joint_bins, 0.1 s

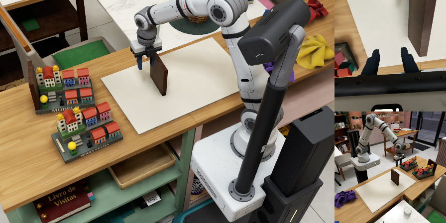R joints -21 25 105 1 50 25, 534 185 194, -1 1 -100, -7 -100 0, 41. Torso joints 530. Base. Camera -591 812 1437, 54 -36 -76, -50 -86 5

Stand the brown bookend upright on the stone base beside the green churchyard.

136 129 127 129 128 120 95 128 128 128 128
